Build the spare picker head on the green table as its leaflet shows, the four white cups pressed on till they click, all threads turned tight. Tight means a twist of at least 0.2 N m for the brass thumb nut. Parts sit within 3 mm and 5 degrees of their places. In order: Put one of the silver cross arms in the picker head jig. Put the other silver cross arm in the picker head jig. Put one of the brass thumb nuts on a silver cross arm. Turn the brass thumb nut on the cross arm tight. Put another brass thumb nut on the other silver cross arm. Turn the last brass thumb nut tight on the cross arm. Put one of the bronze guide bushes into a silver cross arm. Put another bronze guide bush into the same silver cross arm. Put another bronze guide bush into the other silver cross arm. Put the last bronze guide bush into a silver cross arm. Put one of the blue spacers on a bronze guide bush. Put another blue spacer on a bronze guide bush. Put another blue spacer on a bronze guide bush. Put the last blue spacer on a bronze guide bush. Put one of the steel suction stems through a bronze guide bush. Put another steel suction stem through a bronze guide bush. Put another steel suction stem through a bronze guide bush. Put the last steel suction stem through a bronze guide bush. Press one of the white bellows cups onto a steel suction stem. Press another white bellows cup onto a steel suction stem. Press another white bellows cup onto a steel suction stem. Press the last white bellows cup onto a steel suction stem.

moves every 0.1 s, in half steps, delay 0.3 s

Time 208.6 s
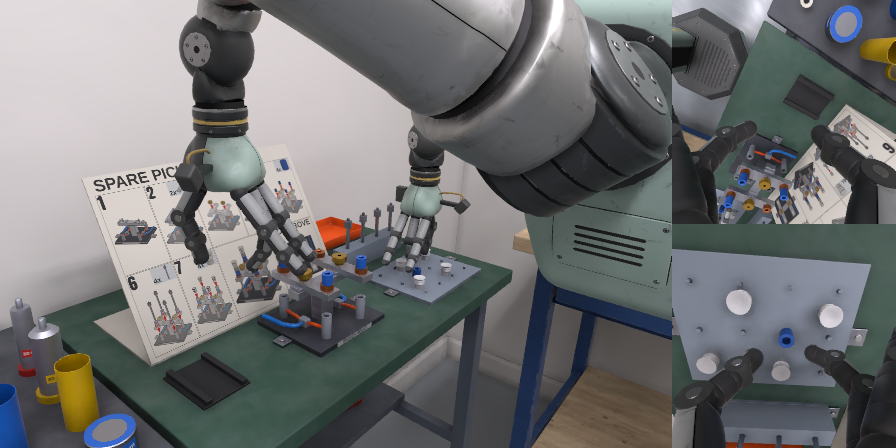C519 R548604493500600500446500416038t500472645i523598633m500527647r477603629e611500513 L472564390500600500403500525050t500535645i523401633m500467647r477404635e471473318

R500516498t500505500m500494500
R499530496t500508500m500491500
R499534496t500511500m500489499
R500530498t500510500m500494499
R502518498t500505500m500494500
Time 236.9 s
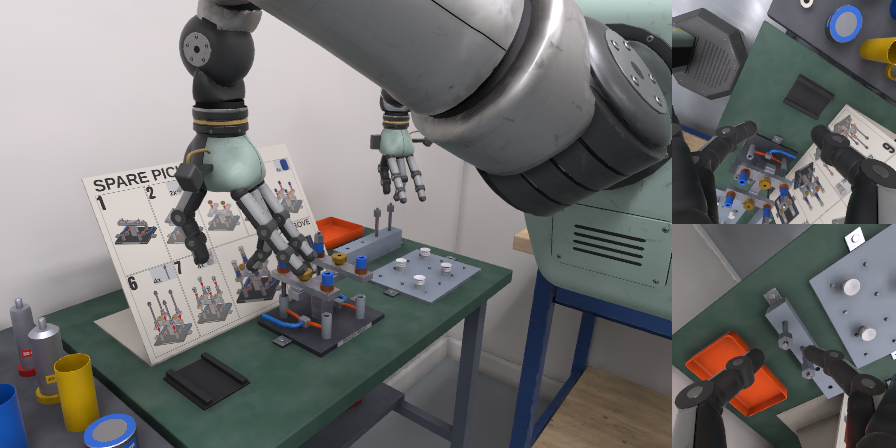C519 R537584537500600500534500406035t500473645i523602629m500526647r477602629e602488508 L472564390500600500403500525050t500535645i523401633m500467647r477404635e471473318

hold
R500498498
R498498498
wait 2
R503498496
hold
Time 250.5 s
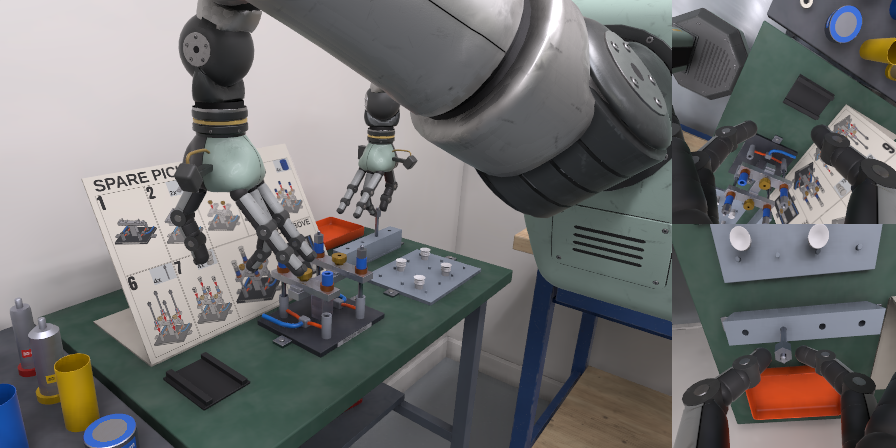C519 R528591526500600500434500425018t500481645i523603629m500517647r477602629e596492508 L472564390500600500403500525050t500535645i523401633m500467647r477404635e471473318

Rt500502499i500500499m500498499r500501499
R502496500t500505498i500497502m500491496r500499500
R502482498t500509496i500495504m500485493r500497503
R502466498i500494505m500486494r500494504
R502452498t500510496i500495503m500486494r500495504e500474492
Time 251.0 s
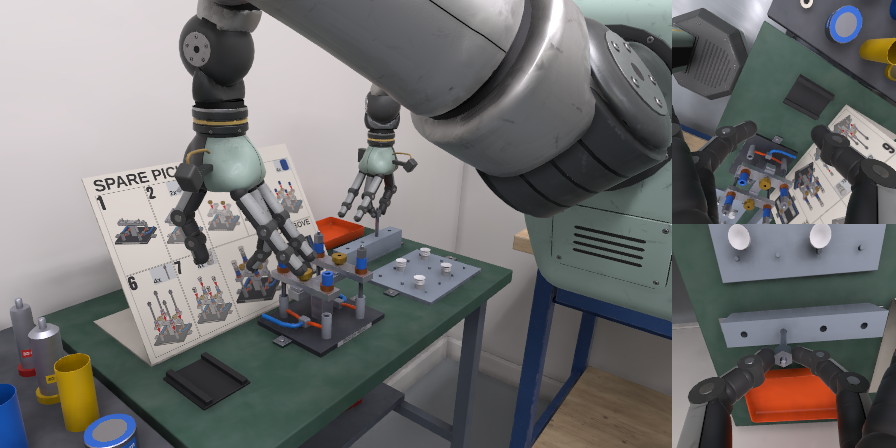C519 R528592526500600500434500425013t500483645i523601630m500514647r477599632e596492508 L472564390500600500403500525050t500535645i523401633m500467647r477404635e471473318

R502444498i500497502r500494504e500470490
R503442496t500509497i500497502r500493504e498470489
R501442494i500494504r500495503
R498432481r500495503
R492424462i500497502r500494503
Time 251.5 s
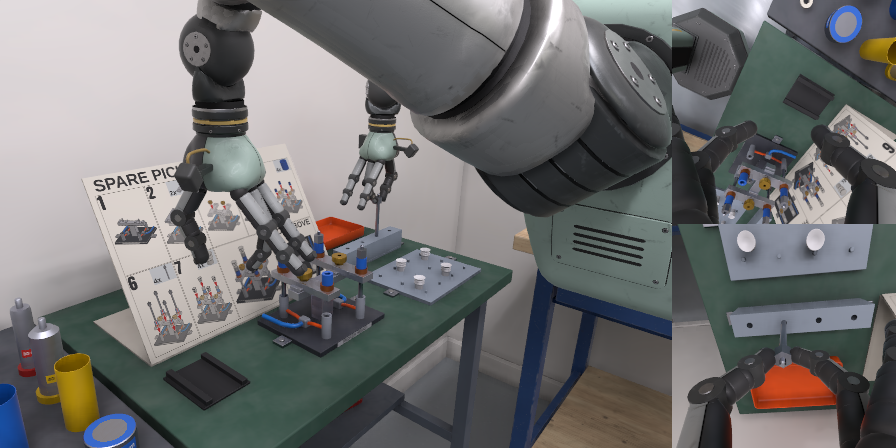C519 R528582526500600500434500425011t500484644i523591638m500512645r477592638e597487507 L472564390500600500403500525050t500535645i523401633m500467647r477404635e471473318

R485432436e489454473
R479446414e484452468
R475458401r500496502e477460471
R474468399500502500500e474462468
R472474398e470468467
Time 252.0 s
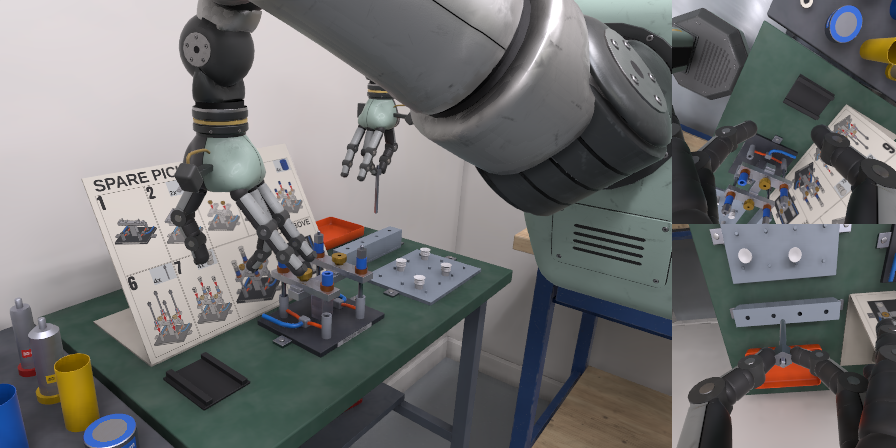C519 R526565518500600500434500425011t500484644i523586642m500512645r477582643e598477502 L472564390500600500403500525050t500535645i523401633m500467647r477404635e471473318

R472478396e467480471
R474482397498502500500e462488474
R474486397e461488472
R474488397e459476459
R475490395e456476454
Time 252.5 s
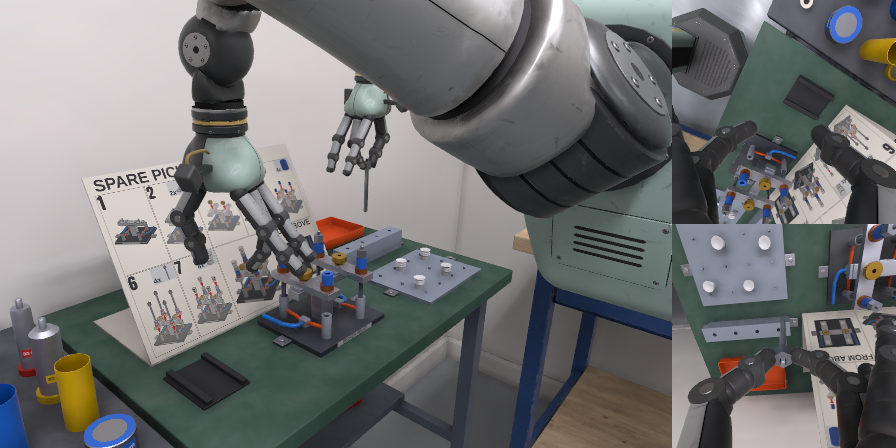C519 R518556491500600501434500425010t500484644i523586642m500512645r477579645e592467494 L472564390500600500403500525050t500535645i523401633m500467647r477404635e471473318

R475494395e453490460
R474498397500502502500e449500461
R472500396e445502458
R474504399e444504456
R477510405498500500500e448510457
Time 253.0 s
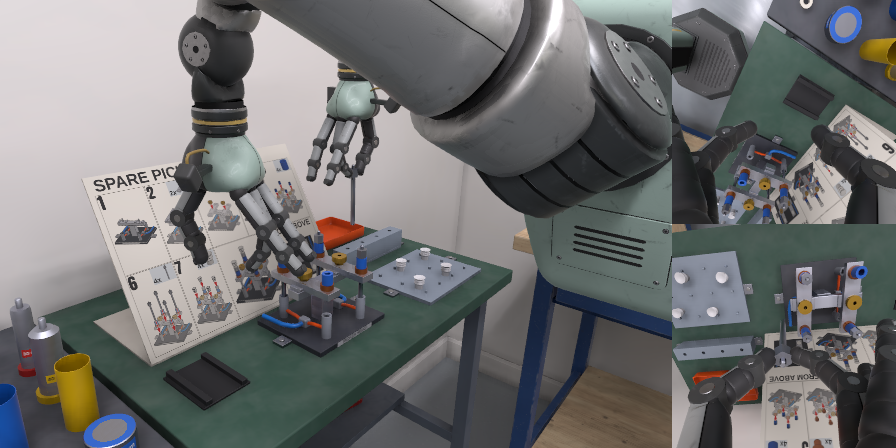C519 R511554465500600500433501426010t500484644i523586642m500512645r477579645e581462484 L471564390500600500403500525050t500535645i523401633m500467647r477404635e471473318

R480514418498502500500e453514460
R487518442e465514472
R495518466
R501510486
hold
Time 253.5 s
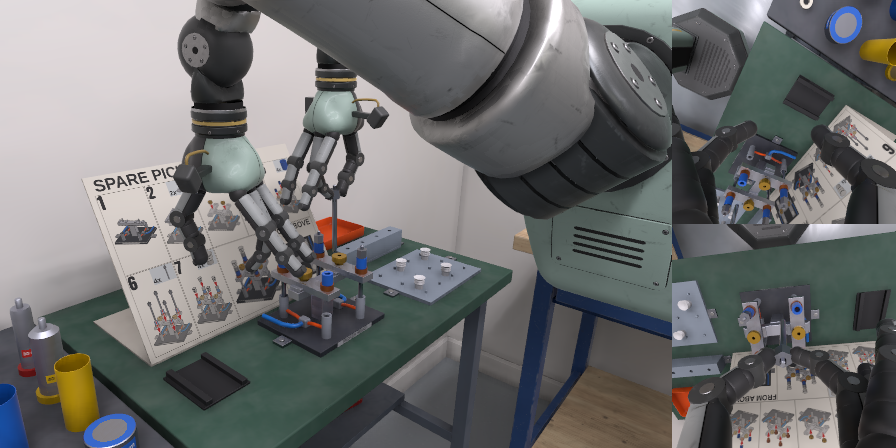C519 R504555438500600500432500427010t500484644i523586642m500512645r477579645e567463471 L471564390500600500403500525050t500535645i523401633m500467647r477404635e471473318

R504498501
hold
hold
hold
R504500503
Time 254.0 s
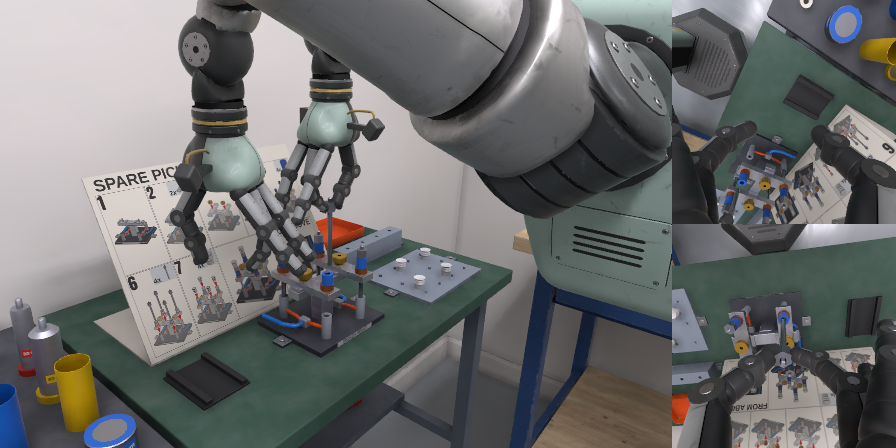C519 R502559432500600500432500427010t500484644i523586642m500512645r477579645e564465469 L471564390500600500403500525050t500535645i523401633m500467647r477404635e471473318

R505500503
hold
hold
hold
R502500500
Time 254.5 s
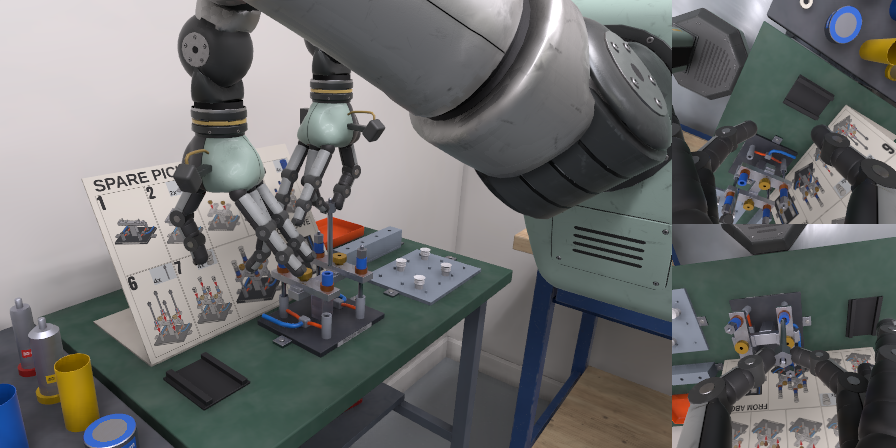C519 R502559432500600500432500427010t500484644i523586642m500512645r477579645e564465470 L471564390500600500403500525050t500535645i523401633m500467647r477404635e471473318

R502504502500500502500
R502506502
R502508502502500502500
R502508500502500502500
R502508498500500502500
R502508500
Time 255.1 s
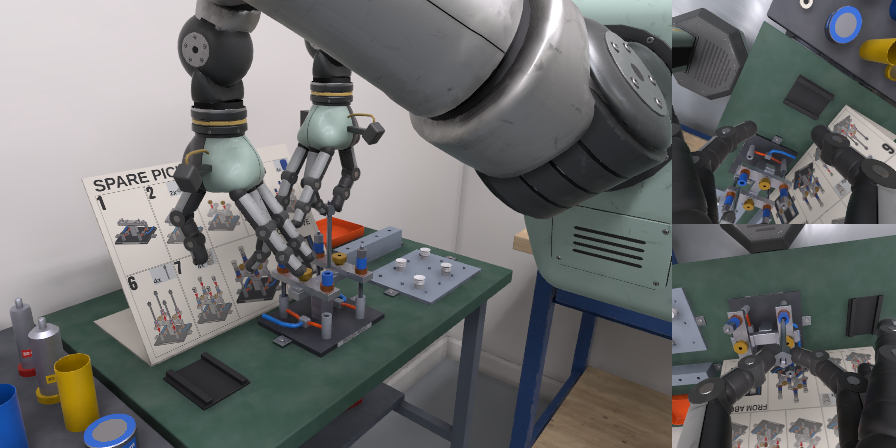C519 R502560432499600500432499427010t500484644i523586642m500512645r477579645e564466470 L471564390500600500403500525050t500535645i523401633m500467647r477404635e471473318

R504510501
R504510501
R504508501
R504508501
R502510500
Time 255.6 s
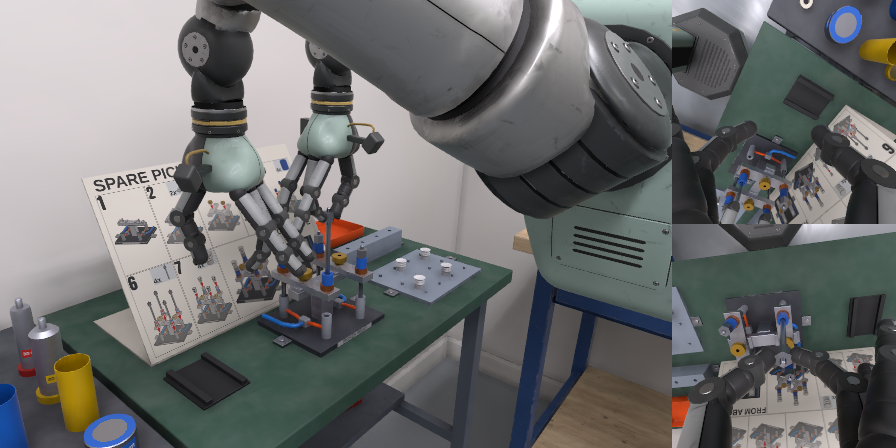C519 R501563432498600500432499427010t500484644i523586642m500512645r477579645e563467471 L471564390500600500403500525050t500535645i523401633m500467647r477404635e471473318

R502510500
R504510501
R504510501
R504510501
R504506499
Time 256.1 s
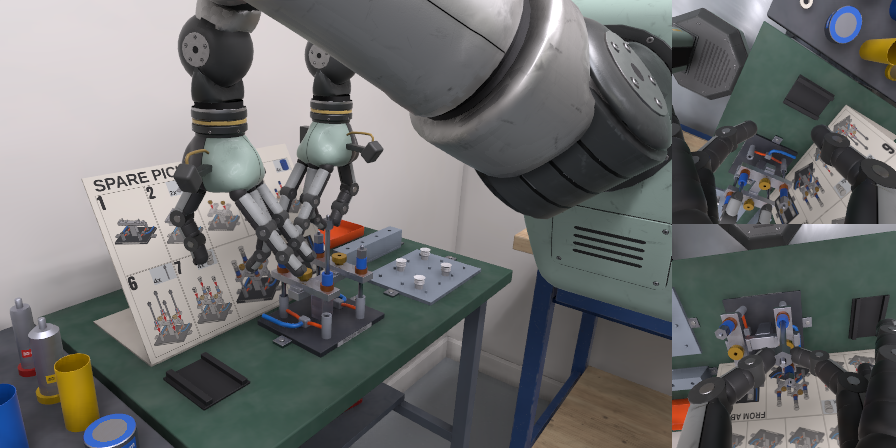C519 R501566432498600500432499427010t500484644i523586642m500512645r477579645e562469472 L471564390500600500403500525050t500535645i523401633m500467647r477404635e471473318

R504502499
hold
R502498500
hold
hold
R504510501
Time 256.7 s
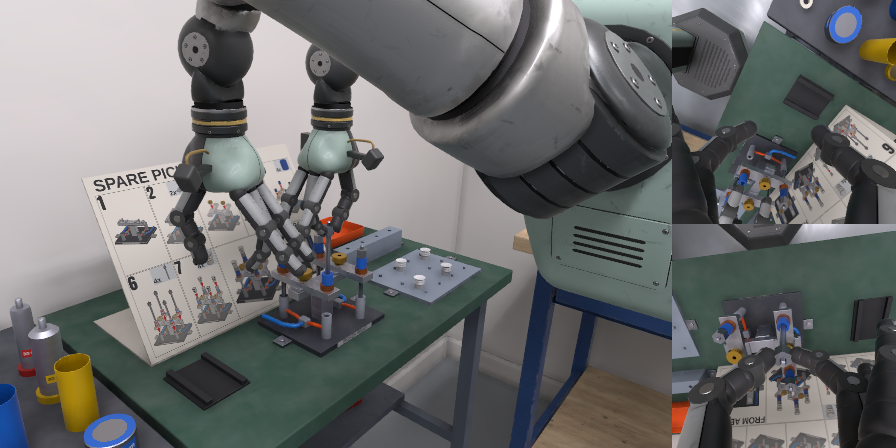C519 R502568432498600500432499427010t500484644i523586642m500512645r477579645e561470472 L471564390500600500403500525050t500535645i523401633m500467647r477404635e471473318

R504522501
R504530501
R502530500
R502532498
R504532499e488514498
R504528501
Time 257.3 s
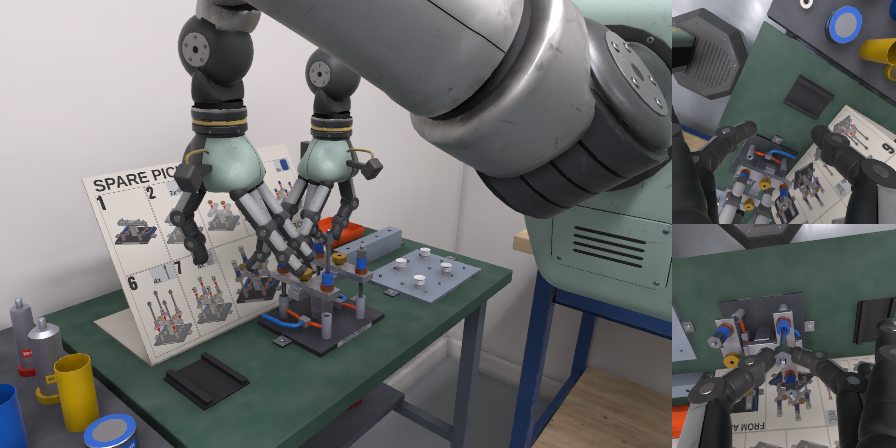C519 R501572432499600500432499427010t500484644i523586642m500512645r477579645e560473473 L471564390500600500403500525050t500535645i523401633m500467647r477404635e471473318

R502522498
R502516500
R504514501
R504512501
R504512501
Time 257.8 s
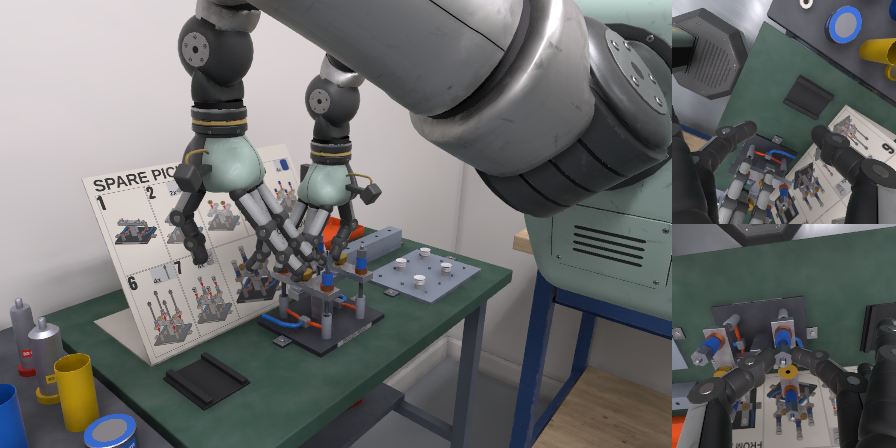C519 R501580432499600500432499427010t500484644i523586642m500512645r477579645e557477473 L471564390500600500403500525050t500535645i523401633m500467647r477404635e471473318

hold
hold
hold
Rt500506498m500489495r500499500
Rt500502499m500496498
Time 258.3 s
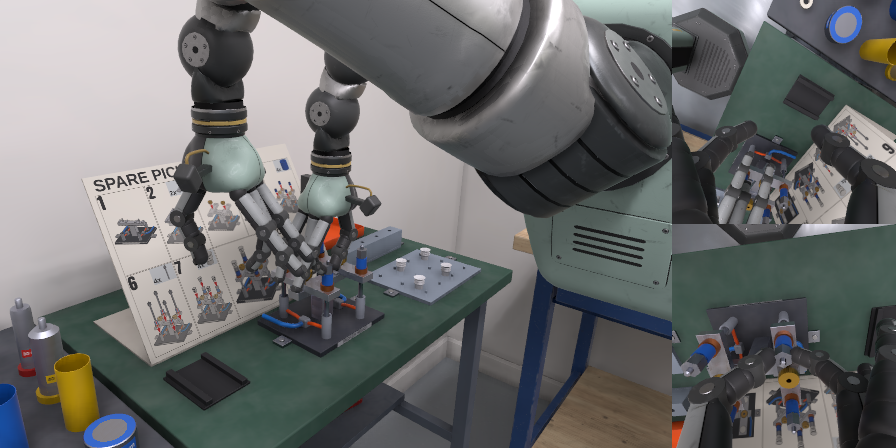C519 R501584432499600500432499427010t500484644i523586642m500512645r477579645e556479473 L471564390500600500403500525050t500535645i523401633m500467647r477404635e471473318

Rt500499500m500501500r500501500
Rr500501500
Rt500499500
R502494500t500499500m500501500
R502484500t500497500m500503500
R506472501t500493500i500505496m500508500r500508496
R516458511t500490500i500509494m500511500r500514492
R528450524500498500500t500489500i500513491m500512500r500514492
R546454544i500510492m500508501r500512492e550468533
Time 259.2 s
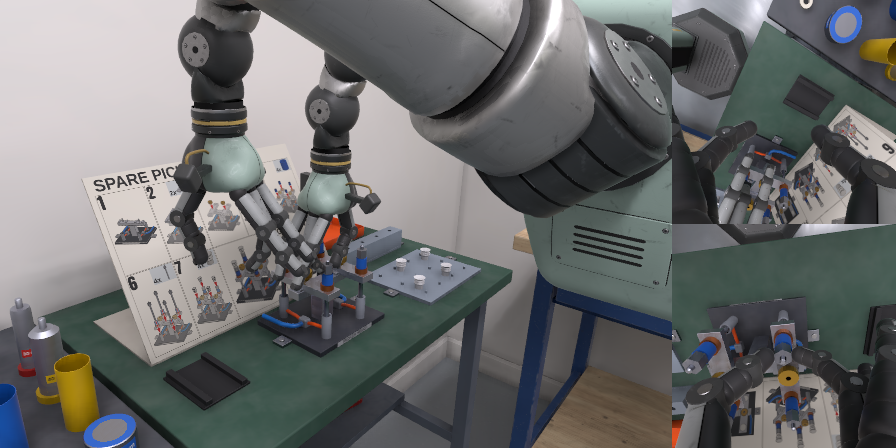C519 R501584432498600500432499427015t500482645i523586642m500515646r477579645e557478473 L471564390500600500403500525050t500535645i523401633m500467647r477404635e471473318

R563464562m500505501r500509493e566472546
R569480569500498498500i500504497e569484553
R573494572i500502498r500504497e570494555
R573506572i500503498r500504496e571502553
R569514569500498498500i500504496e569508551
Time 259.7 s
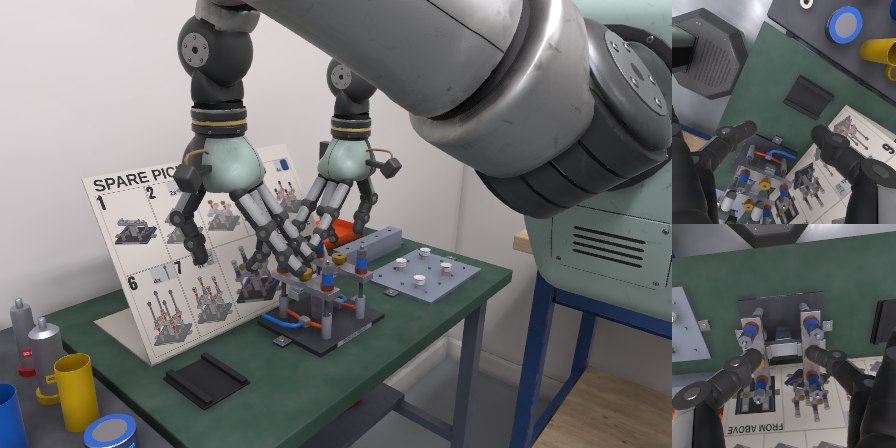C519 R510572441498600500432499426041t500470645i523597634m500528647r477597634e569471481 L471564390500600500403500525050t500535645i523401633m500467647r477404635e471473318

R567524569i500504497r500503497e566514546
R568532567i500504496e563518542
R566542565500498498500i500503497r500502499
R561550560i500502498
R554562554500498500500
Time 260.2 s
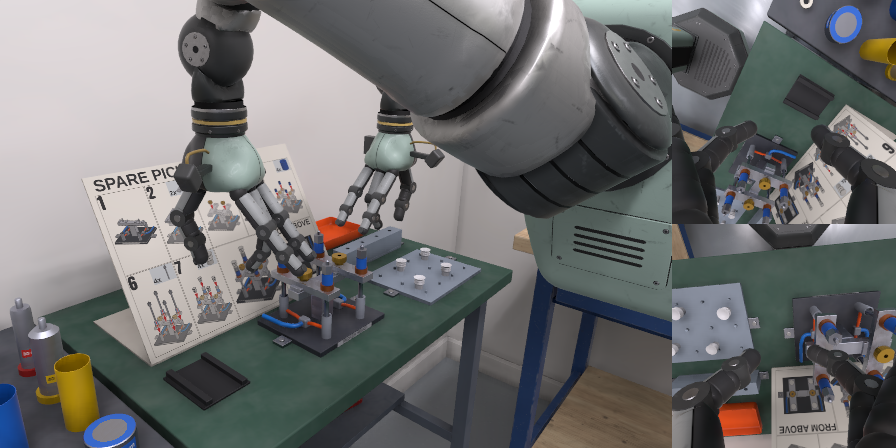C519 R529574461499600500434499425042t500469645i523600632m500529647r477601630e589471496 L471564390500600500403500525050t500535645i523401633m500467647r477404635e471473318

R544570544
R532574531e513560527
R521570519502498498500e501562525
R512554511e491542513
R505534503
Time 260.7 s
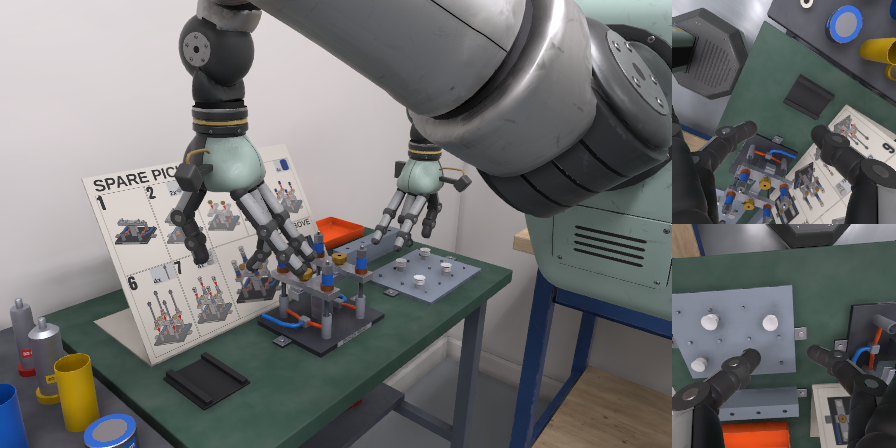C519 R543588475499600499435499424042t500469645i523602629m500529647r477603629e603482506 L472564390500600500403500525050t500535645i523401633m500467647r477404635e471473318

R502516498
R502504498
hold
hold
hold
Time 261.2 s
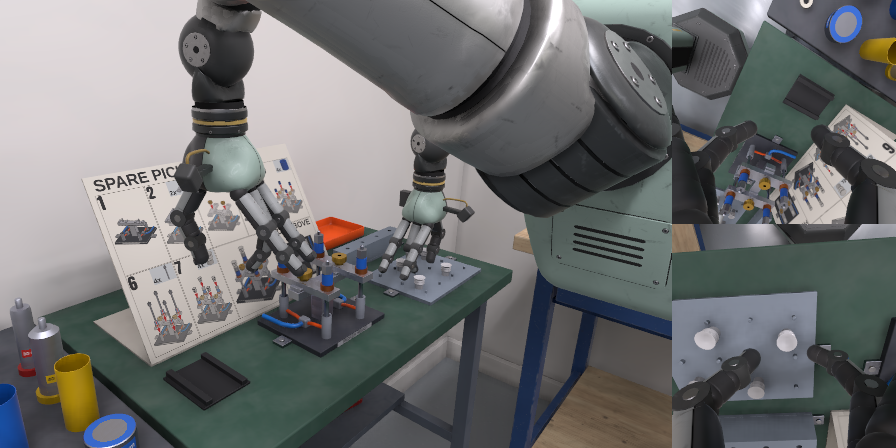C519 R547603479500600500436500424042t500469645i523602629m500529647r477603629e602491509 L472564390500600500403500525050t500535645i523401633m500467647r477404635e471473318

hold
R500498498
hold
R500498498
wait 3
R500516498t500503500m500496500
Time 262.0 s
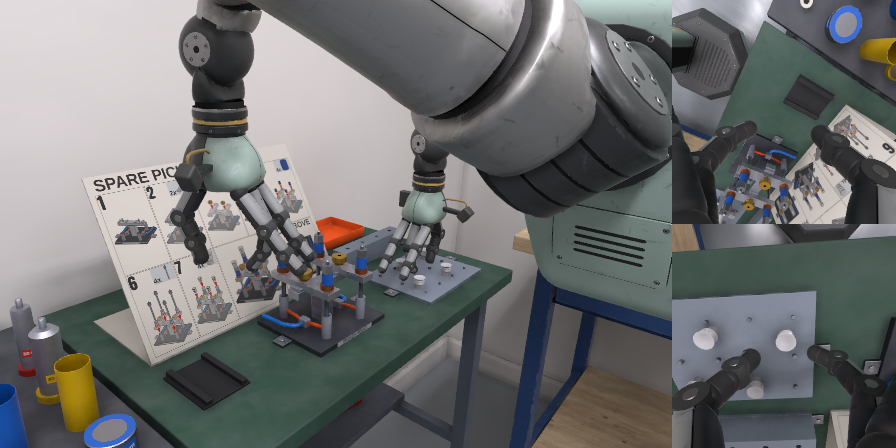C519 R547603479500600500435500424042t500469645i523602629m500529647r477603629e602491509 L472564390500600500403500525050t500535645i523401633m500467647r477404635e471473318

R498532498t500506500m500493500
R498536498t500510500m500490500e492536509
R500532498t500511500m500489500e498542510
R502520498t500511500m500493500e499528506
Rt500504500m500494500
Rt500499500m500498499
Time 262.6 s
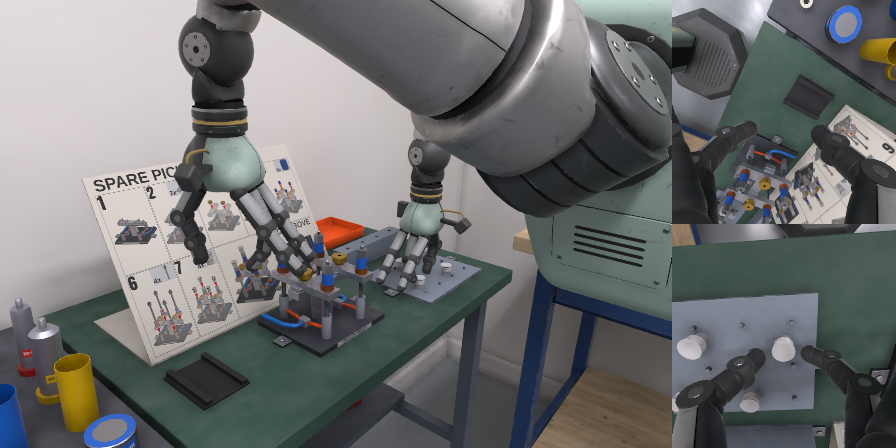C519 R546609479500600500435500424028t500475645i523602629m500521647r477603629e600496510 L471564390500600500403500525050t500535645i523401633m500467647r477404635e471473318

Rt500508497i500498502m500484493r500498502
Rt500518492i500495504m500471485r500495504
Rt500526487i500494505m500464479r500494505
R502486500i500494505r500494505
R502472498i500494505r500494505
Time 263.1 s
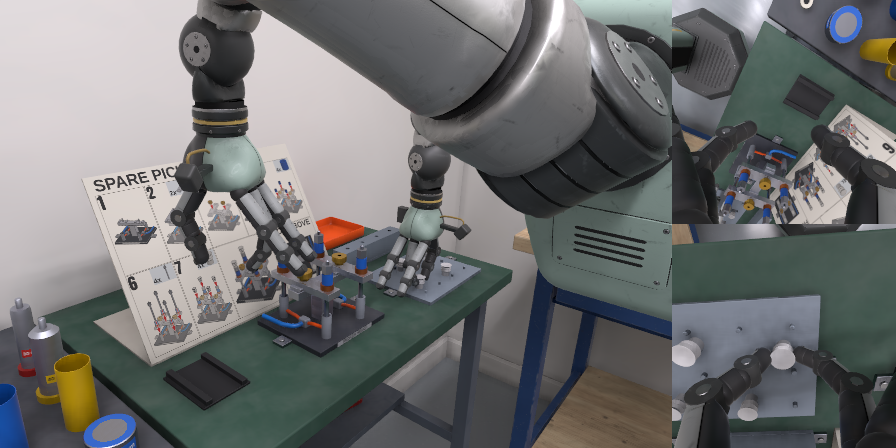C519 R547611479500600500435500424018t500480645i523602629m500516646r477603629e600499511 L472564390500600500403500525050t500535645i523401633m500467647r477404635e471473318

R501454496t500524489i500493505r500494505
R497440495i500493504r500493505
R488422487i500493504
R480412478i500493504e491444482
R466410465i500493504r500498501e473430470
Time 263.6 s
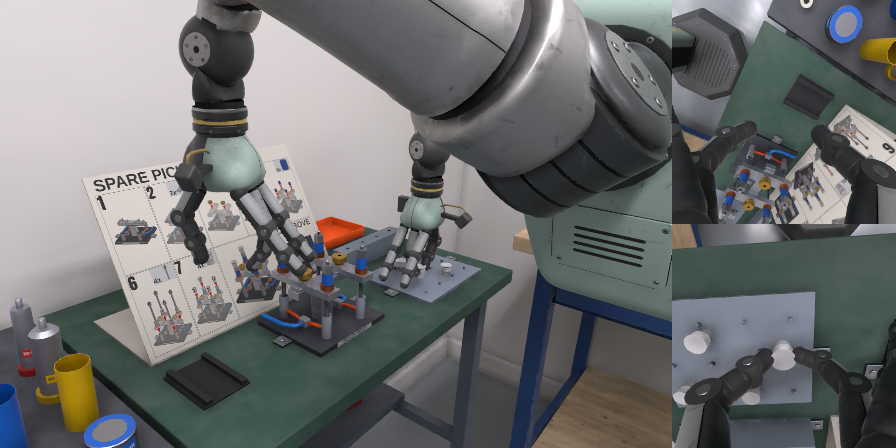C519 R546604479500600500436500424014t500482644i523592638m500514645r477593637e602496511 L472564390500600500403500525050t500535645i523401633m500467647r477404635e471473318

R458416455i500493504r500498501e464440468
R449424449i500493503r500497502e454454466
R444434444r500496502e445462462
R437446438e435468458
R436458436e432476455
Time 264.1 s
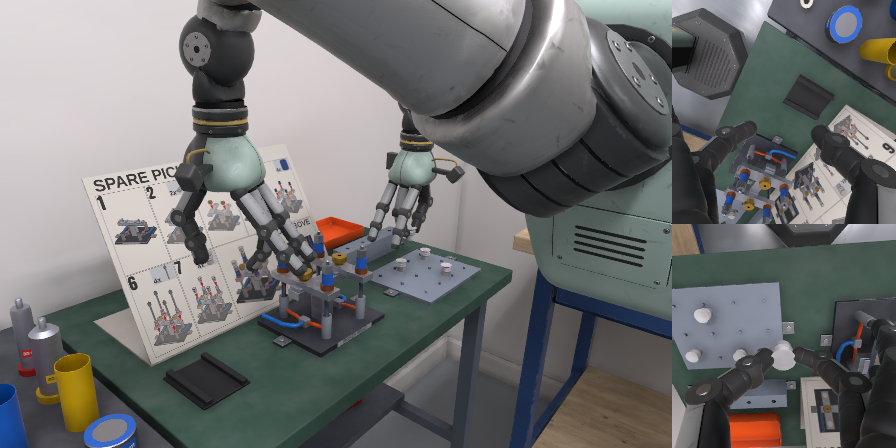C519 R538581470500600500435500424014t500482644i523582643m500514646r477587641e598481505 L472564390500600500403500525050t500535645i523401633m500467647r477404635e471473318

R438472436r500498501e432484453
R443488441r500497501e436494456
R461504459
R480514479498500502500r500497501
R493512493r500497501
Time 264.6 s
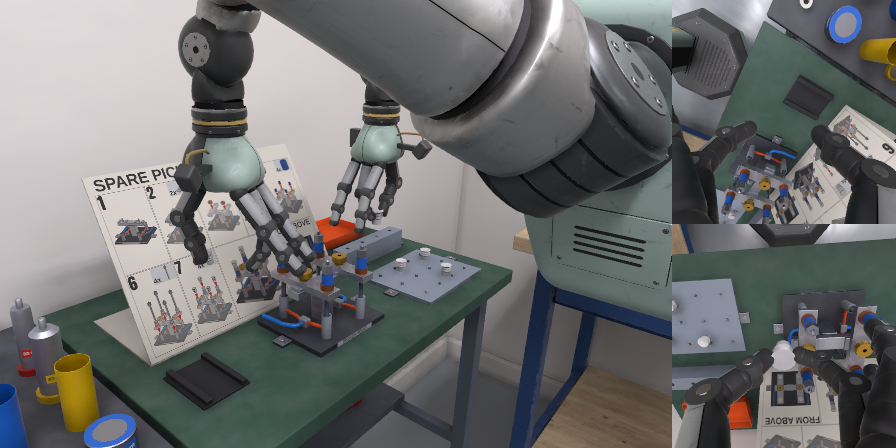C519 R520569454500600501435501424014t500482644i523577645m500514646r477583643e581473492 L471564390500600500403500525050t500535645i523401633m500467647r477404635e471473318

hold
hold
hold
hold
hold
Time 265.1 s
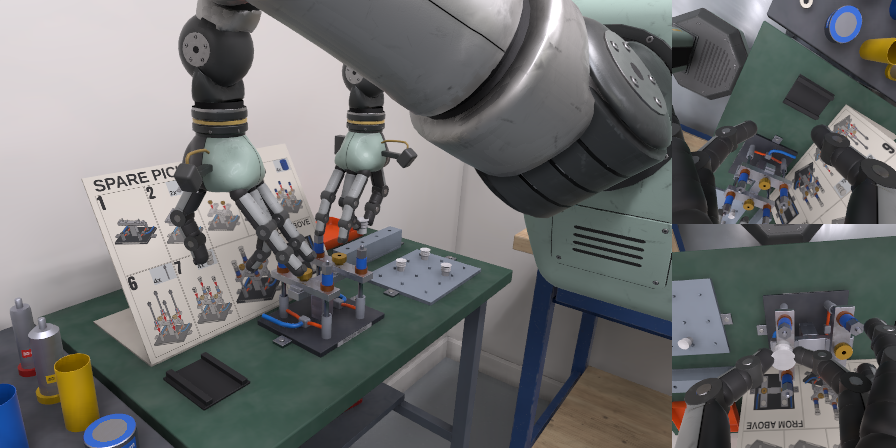C519 R515572449500600500435500424014t500482644i523577645m500514646r477578645e574475488 L472564390500600500403500525050t500535645i523401633m500467647r477404635e471473318

R504500501
R505500503
hold
hold
hold
